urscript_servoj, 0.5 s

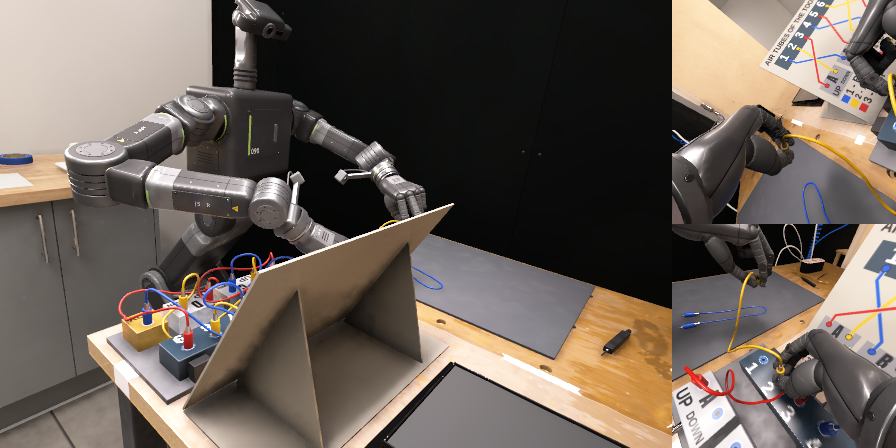R joints 55 70 -62 102 98 -43 12, 471 -256 932, -12 47 -88, 95 31 3, 4, tips 17 35 124, 26 54 126, 6 55 126, -10 43 56, -22 42 51. L joints 70 12 -73 92 23 -55 37, 573 -110 1004, 48 -13 -87, -63 65 -44, 6, tips 15 -35 124, 24 -54 125, 5 -58 125, -10 -43 56, -22 -42 51. Torso joints 309. Base. Camera 818 -949 1292, -43 84 -32, 87 48 8
servoj([0.9570, 1.2154, -1.0755, 1.7873, 1.7049, -0.7476, 0.2091]) # right
rq_move(244) # right
set_thumb([0.017, 0.035, 0.124]) # right
set_index([0.026, 0.054, 0.126]) # right
set_middle([0.006, 0.055, 0.126]) # right
set_ring([-0.010, 0.043, 0.056]) # right
set_little([-0.022, 0.042, 0.051]) # right
servoj([1.2242, 0.2167, -1.2680, 1.5994, 0.3971, -0.9574, 0.6389]) # left
rq_move(240) # left
set_thumb([0.015, -0.035, 0.124]) # left
set_index([0.024, -0.054, 0.125]) # left
set_middle([0.005, -0.058, 0.125]) # left
set_ring([-0.010, -0.043, 0.056]) # left
set_little([-0.022, -0.042, 0.051]) # left
set_torso([0.309])
set_base([0.000, 0.000, 0.0000])

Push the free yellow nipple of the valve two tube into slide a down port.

servoj([0.8526, 1.2101, -1.0215, 1.6845, 1.9892, -0.7195, -0.0217]) # right
rq_move(255) # right
set_thumb([0.018, 0.061, 0.114]) # right
set_index([0.021, 0.041, 0.120]) # right
set_middle([0.005, 0.042, 0.119]) # right
set_ring([-0.011, 0.043, 0.056]) # right
set_little([-0.021, 0.042, 0.051]) # right
servoj([1.2256, 0.2150, -1.2680, 1.5972, 0.3984, -0.9579, 0.6381]) # left
rq_move(255) # left
set_thumb([0.014, -0.042, 0.122]) # left
set_index([0.023, -0.052, 0.125]) # left
set_middle([0.005, -0.053, 0.123]) # left
set_ring([-0.011, -0.043, 0.056]) # left
set_base([0.000, 0.000, 0.0005])
